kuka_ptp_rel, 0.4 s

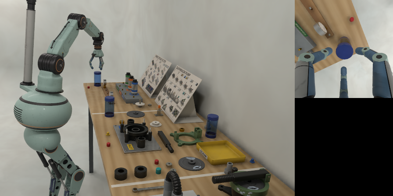R joints -29 38 73 -4 63 -62, 518 284 155, -1 0 -100, -3 100 0, 67, tips 0 -42 147, 36 21 146, -36 20 147. Torso joints 289. Base. Camera -825 -1632 641, 68 67 -30, 71 -70 5

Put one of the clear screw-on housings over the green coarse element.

PTP_REL {A1 0.00, A2 2.35, A3 1.49, A4 -0.14, A5 -3.83, A6 0.28}
GRIP(67.6)
